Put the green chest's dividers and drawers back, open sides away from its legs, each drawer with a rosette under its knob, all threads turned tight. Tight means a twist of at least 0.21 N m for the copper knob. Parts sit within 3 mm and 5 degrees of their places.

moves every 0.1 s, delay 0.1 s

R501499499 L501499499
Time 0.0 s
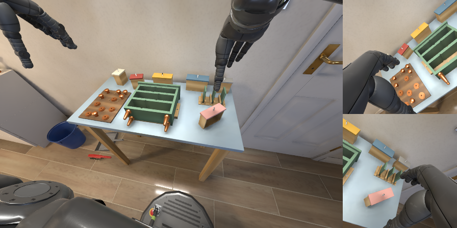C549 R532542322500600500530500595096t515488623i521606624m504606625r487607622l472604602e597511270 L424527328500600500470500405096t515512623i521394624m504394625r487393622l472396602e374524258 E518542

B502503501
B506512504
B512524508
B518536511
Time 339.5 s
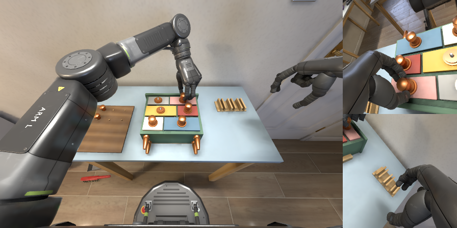C553 R587560314500600500466500594054t515512625i524581625m506582625r490540566l478539559e639546237 L514584340499600501444499583026t515474625i524433626m507433625r490457556l478458551e449542310 E500546

L499498499500440499500r500500503l500500502
L500498498500442499500m500499500r500502506l501502505e452478487
L500498498500446498500r500501504l501503505
L499498499500453498500r500502505l501502504
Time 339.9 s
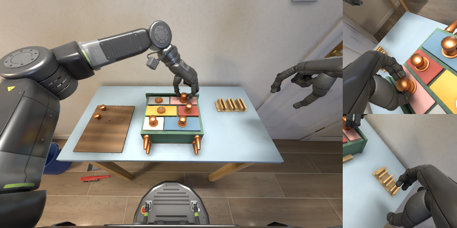C553 R588560314500600500466500594054t515512625i524581625m506582625r490540566l478539559e640546237 L515584340499600500401499516030t515476625i524431626m507431625r490458559l478459553e426538307 E500546

L499498499500457499500r500502503l500500503e493458485
L499498500500459500500r500502503l500500502
L500498499500460500500r500500502l500500502
L499499498500460499500r500500502
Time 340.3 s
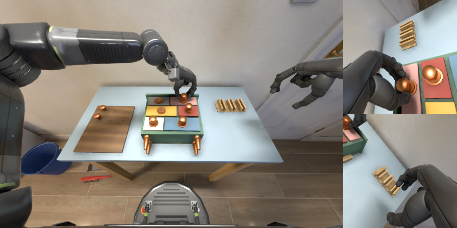C553 R588561315500600500466500594054t515512625i524581625m506582625r490540566l478539559e640546237 L515584340500600500411500455030t515476625i524431626m507431625r490460564l478460558e421522301 E500546

L499498499500459499500e524469490
L499499499500458500500r500500501e524486498
L500499500500454500500
L500498500500448499500
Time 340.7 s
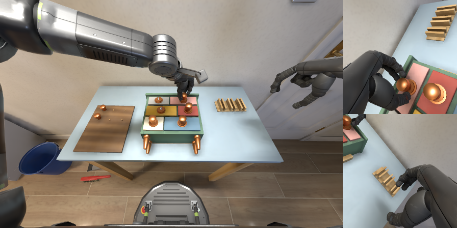C553 R588560315500600500466500594054t515512625i524581625m506582625r490540566l478539559e640546238 L515584340500600500449500414030t515476625i524431626m507431625r490460566l478461559e429510298 E500546

L500498500500443500500
L500499499500441500500
L500499499500441500500e550511505
L499499498500441500500e541535516
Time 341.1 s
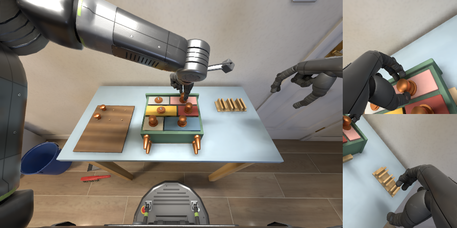C553 R588560315500600500466500594054t515512625i524581625m506582625r490540566l478539559e640546238 L515583341500600500523500403030t515476625i524431626m507431625r490460566l478461559e447507298 E500546

L499500498499442500500e534552521
Re500501500 L499500499499442500500e534558518
L499501498499454500500
L498500497499475500500
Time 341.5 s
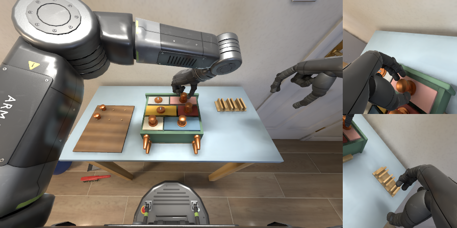C553 R587560314500600500466500594054t515512625i524581625m506582625r490540566l478539559e640546238 L515583341500600501587500450030t515476625i524431626m507431625r490460566l478461559e462523305 E500546

hold
hold
L499500499
Lt500496500i500503500m500503500
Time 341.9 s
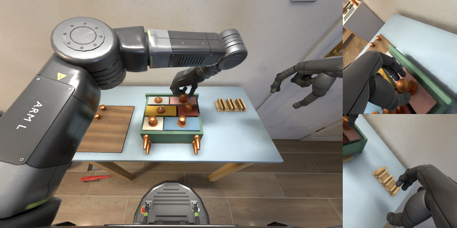C553 R587560315500600500466500594054t515512625i524581625m506582625r490540566l478539559e640546238 L514583340500600501595500470030t515476625i524431626m507431625r490460566l478461559e465528305 E500546

Lt500493500i500506500m500505500
Lm500505500
Lt500499500i500506500m500505500
L499499499500501500500t500495498i499503499m500502499
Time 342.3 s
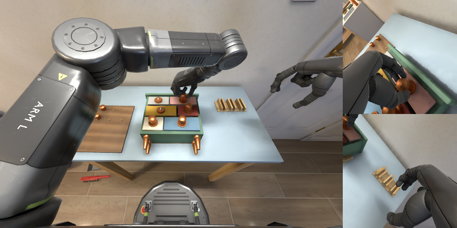C553 R587560315500600500466500594054t515512625i524581625m506582625r490540566l478539559e639546238 L514583340500600501595500470023t515472625i524435626m507434626r490460566l478461559e465528305 E500546

L499499499500503500500t501487496i499506498m499505497r500499498l501500499
L499499499500507500500t502479493i498508497m499508496r500500497l501500497
L499499499500517500500t502478493i498509497m499509496r500500497
L499498499500528500500r500500497l501500497
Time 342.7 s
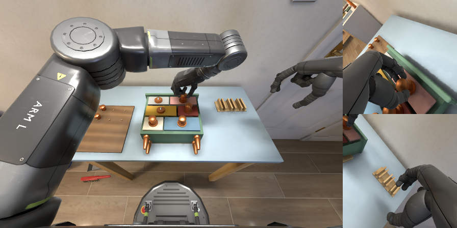C553 R587560315500600500466500594054t515512625i524581625m506582625r490540566l478539559e639546238 L514583340500600500594500465020t515471624i524436625m506435625r490460564l479461558e465528305 E500546

L498498499500542499500t501480494i499510497m500509497r500500497
L498499499500553499500r500500497l500500498
L498499499500560500500r500500497l500500498
Re499501499 L499499499500562500500e445509503
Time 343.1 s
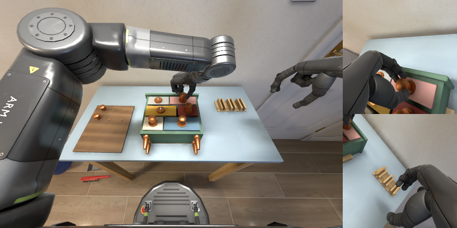C553 R587560315500600500466500594054t515512625i524581625m506582625r490540566l478539559e639546238 L514583340501600500562500422019t516470624i524436625m506435625r490460561l479461555e452525306 E500546

L499499499500561500500t500480494r500499497l500499498
L499499500500560500500
L499499500501557500500e455515495
L499499500500554499500r499499499l500499499
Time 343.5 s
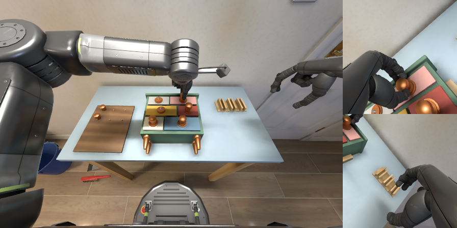C553 R588560315500600500466500594054t515512625i524581625m506582625r490540566l478539559e640546238 L515583340499600500480500402019t516470624i524436625m506435625r490459557l479460552e431529306 E500546

L499499500500549499500
L499499500500547499500
L499499500500546499500t499481494r500498499l500499499
L499499500499545499500e502522504
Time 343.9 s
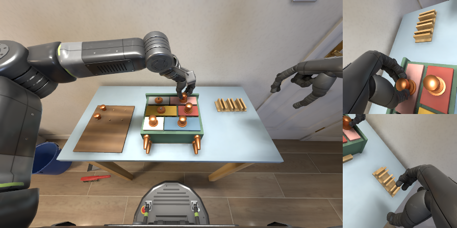C553 R588560315500600500466500594054t515512625i524581625m506582625r490540566l478539559e640546237 L515583340499600501420500440019t516470624i524436625m506435625r490459557l478459552e419537305 E500546

L499499500499545500500
L500499500500547500500e523518509
L500500500500551500500
L500500500500555500500
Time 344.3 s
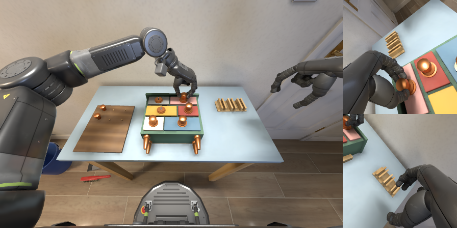C553 R588560315500600500466500594054t515512625i524581625m506582625r490540566l478539559e640546237 L515583340500600500400500499019t516470624i524437625m506435625r490457556l478458551e423546307 E500546

L500500499500558500500e556504509
L500500499500561500500
L500500499500563501500e575484499
L500499499500558501500e574480492
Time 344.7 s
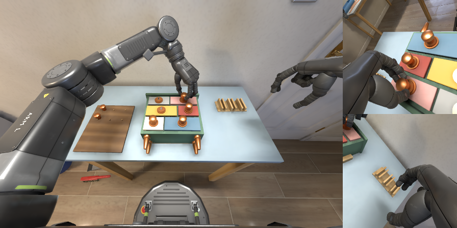C553 R588560315500600500466500594054t515512625i524581625m506582625r490540566l478539559e640546237 L515583340501600500430500571019t516470624i524437625m506435625r490457556l478458551e443548311 E500546

L500498498500537501500
L500499498500516501500
hold
hold
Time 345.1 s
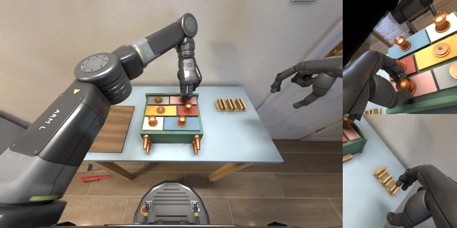C553 R588560315500600500466500594054t515512625i524581625m506582625r490540566l478539559e639546237 L514583340501600500478500598019t516470624i524437625m506436625r490457556l478458551e462543309 E500546

hold
Lt499490497i499505498m500505498
L500499499501499500500t500499500i500500501m500500501e499495499
L500499499500496500500t500501500i500499500m500499500e497494499
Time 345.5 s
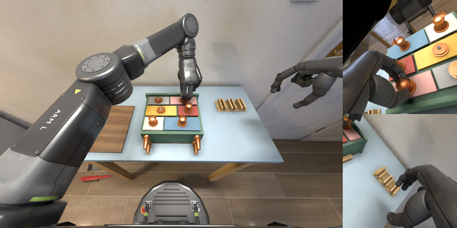C553 R588560314500600500466500594054t515512625i524581625m506582625r490540566l478539559e640546237 L514583340500600500478500598020t516471624i524436625m506435625r490457556l478458551e463543309 E500546

L499499499500489500500t500501500i500498500m500498500e488496502
L499500499500471500500t499501499i500498499m500498499
L499499499500453500500t499502500i500497500m500497500
L497499499500444500500t500503500i500497500
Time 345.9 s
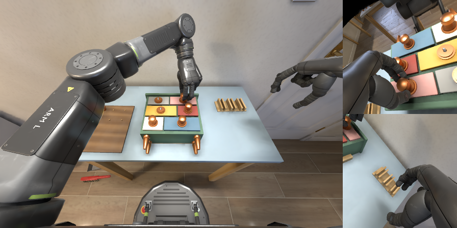C553 R587560315500600500466500594054t515512625i524581625m506582625r490540566l478539559e639546237 L515584340500600501460499592025t516473625i525434625m506433625r490457556l478458551e455542310 E500546

L497498498500441499500e433497496
L499498498500441499500m500499500r500501502l500501501
L500498498500443499500t499500500r500500504l501502505e453477487
L500499499500448499500i499500500r500501504l500502504
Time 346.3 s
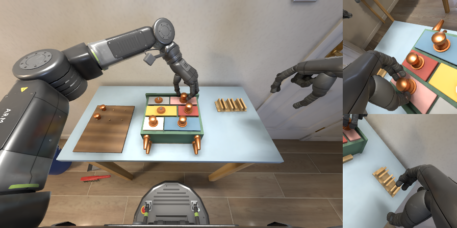C553 R588560314500600500466500594054t515512625i524581625m506582625r490540566l478539559e640546237 L515584340499600500406499535030t516476625i525431626m506431625r490457556l478458551e430541308 E500546

L499499499500452499500r500502506l501502505
L499499499500456499500l501501504e491460485
L499498499500459499500r500500503l501501504
L499498499500461499500r500500502l500500502
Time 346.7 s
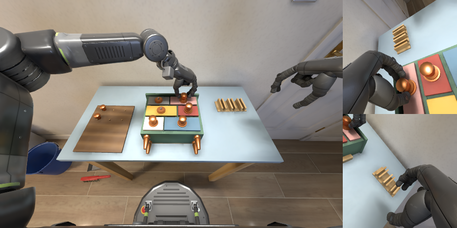C553 R588560315500600500466500594054t515512625i524581625m506582625r490540566l478539559e640546237 L515584340500600500406500467030t515476625i524431626m506431625r490459563l479461557e420527303 E500546

L499499499500460500500r500500502
L499499499500459500500l500500501
L499499499500458500500e525485498
L499499499500454499500
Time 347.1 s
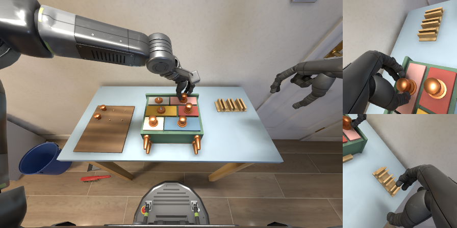C553 R588560315500600500466500594054t515512625i524581625m506582625r490540566l478539559e640546238 L515584340500600500437500423030t515476625i524431625m506431625r490459565l478461559e427511298 E500546

L500499500500448499500
L500498500500443500500
L500499499500441500500e558494498
L500498499500442500500e550511505
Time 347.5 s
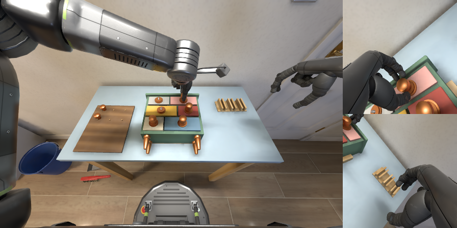C553 R588560315500600500466500594054t515512625i524581625m506582625r490540566l478539559e640546237 L515584340501600500503500400030t515476625i524431625m506431625r490459566l479461560e442507298 E500546

L500498499500441500500e541534515
L499500498499441500500e536554522
L498501498499441500500e536553517
L498500498499454500500
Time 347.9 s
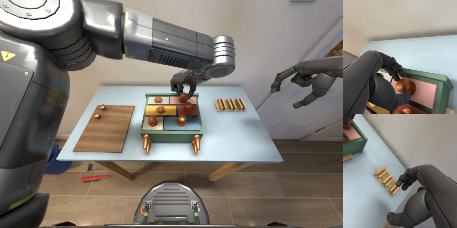C553 R587560315500600500466500594054t515512625i524581625m506582625r490540566l478539559e640546238 L515583341501600501575500434030t515476625i524431625m506431625r490459566l479461560e459518303 E500546

L499501498499476500500
L499499498
hold
L499500499500500500500
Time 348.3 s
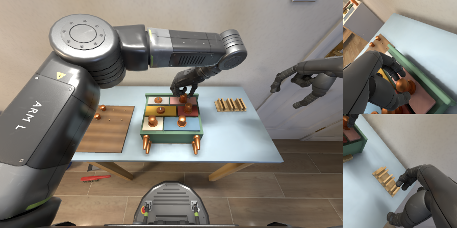C553 R587560315500600500466500594054t515512625i524581625m506582625r490540566l478539559e639546237 L514583340500600501595500470030t515476625i524431625m506431625r490459566l479461560e466527305 E500546

hold
L500499499
hold
hold
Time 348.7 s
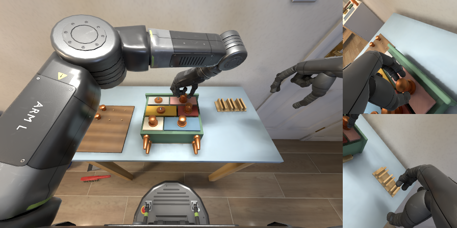C553 R587560315500600500466500594054t515512625i524581625m506582625r490540566l478539559e639546237 L515584340500600501595500470030t515476625i524431625m506431625r490459566l479461560e466527305 E500546

hold
L498498498
hold
hold
hold
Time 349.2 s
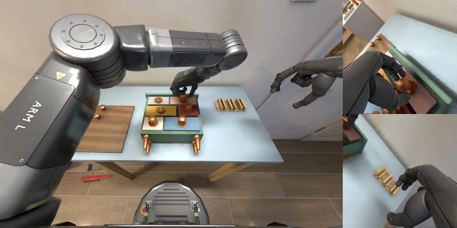C553 R587560315500600500466500594054t515512625i524581625m506582625r490540566l478539559e640546238 L514583340500600501595500470030t515476625i524431625m506431625r490459566l479461560e466527305 E500546

Lt500494500i500505500m501505500
hold
Lt500494500i500506500m500505500
L499499499500501500500t500500499i500501500m500505500
L499499499500503500500t501486496i499507498m499506498r500500499l500500499
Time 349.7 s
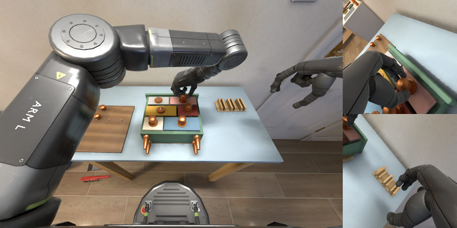C553 R587560315500600500466500594054t515512625i524581625m506582625r490540566l478539559e640546238 L514583340500600500595500470022t515472625i524435626m506435626r490459566l479461560e466527305 E500546

L499499499500507499500t503473490i498513495m499512494r500500497l501500497
L499499499500517499500t503467487i498515494m499513493
L498499499500528500500t503469488i498515495r500500497l501499497e480501504
L498499500500542500500i498516495m500513494r500500497l501499497
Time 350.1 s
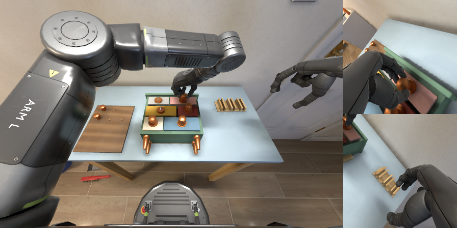C553 R587560315500600500466500594054t515512625i524581625m506582625r490540566l478539559e639546238 L514583340500600500589500454019t515470624i524436625m506437625r490459563l479461557e463526305 E500546

L499499500500553500500t503469487
L499499500500560500500t504465485i497518494m500515493r500500497l500500498
L499499499500560500500t504465484i497518493l500500498e447498500
L499499499500560500500r500499497l500500498
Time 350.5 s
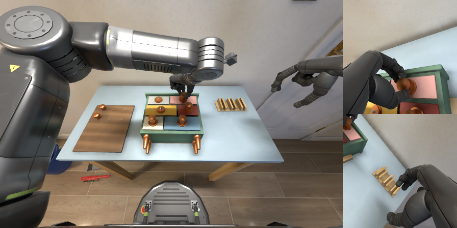C553 R587560314500600500466500594054t515512625i524581625m506582625r490540566l478539559e640546238 L514583340500600500533500406018t515470624i524436625m506437625r490459560l479460554e447525307 E500546

L499499499500559500500l500499498
L499500499500556499500e454517496
L500499499500553499500r499499498
L500499499501550499500
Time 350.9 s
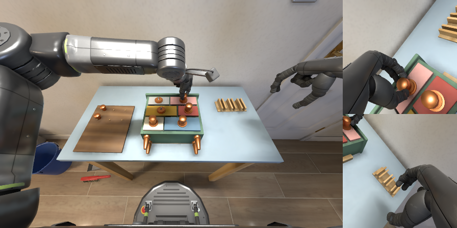C553 R588560315500600500466500594054t515512625i524581625m506582625r490540566l478539559e640546237 L515584340500600500455500411018t515470624i525436625m506437625r490458557l479459552e426529305 E500546

L500499500501548500500i496518493l500499499
L499499500500546500500
L499499499500545500500e501520504
L499499499501545499500
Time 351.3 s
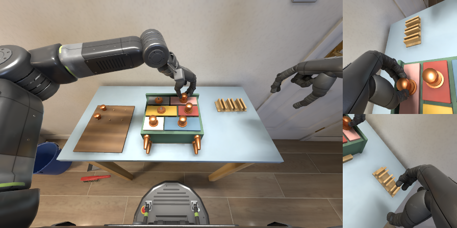C553 R588560315500600500466500594054t515512625i524581625m506582625r490540566l478539559e640546237 L515584340500600499409500458018t515470624i524436625m506437625r490458556l478458551e419538305 E500546

L499499499501547500500e519519508
L499499499500550500500
L500499498500552500500
L500499498500546500500
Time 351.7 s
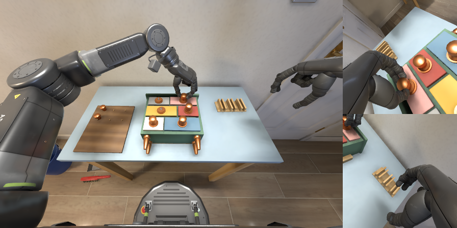C553 R588560315500600500466500594054t515512625i524581625m506582625r490540566l478539559e640546237 L515584340500600500403500523018t517470624i524436625m506437625r490458556l478458551e425546308 E500546

L499499498501539500500e539500506
L499499498501535500500
L498499497501534500500t497466485i497520493r500499500
L498499498501534501500
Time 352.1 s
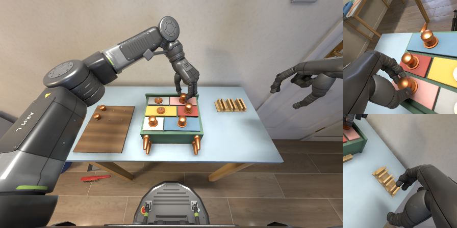C553 R588561314500600500466500594054t515512625i524581625m506582625r490540566l478539559e640546237 L515584340501600500429501570018t522469624i523435625m506439624r490458556l478458551e440548310 E500546

L498499498501534501500e543487498
L498499498501535501500t492466485i498521492m500512494e544482495
L497499498501530501500
L497499498501519501500t488467485i499522492m500510495
